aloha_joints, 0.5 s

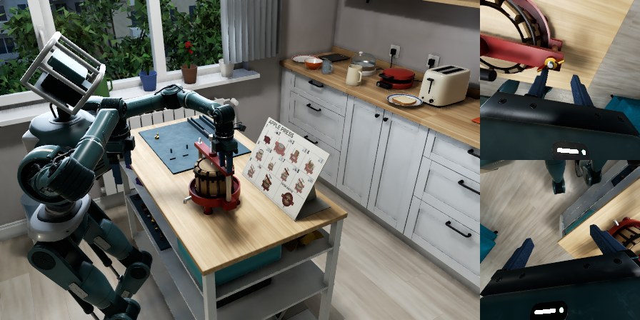R joints 127 48 -82 131 -48 99 -92, 249 -152 359, -1 0 -100, -1 100 0, 110. L joints 103 13 -98 64 -77 91 80, 559 61 248, 1 0 -100, 51 -86 1, 45. Torso joints 380. Base. Camera 631 -1225 1000, -1 87 -49, 100 1 -1
[1.802, 0.226, -1.704, 1.109, -1.337, 1.591, 1.402, 0.41, 2.209, 0.833, -1.433, 2.292, -0.832, 1.720, -1.606, 1.00, 0.380, 0.000, 0.000, 0.000]

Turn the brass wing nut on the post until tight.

[1.777, 0.156, -1.710, 0.868, -1.348, 1.621, 1.238, 0.42, 2.209, 0.834, -1.433, 2.292, -0.832, 1.720, -1.606, 1.00, 0.380, 0.000, 0.000, 0.000]
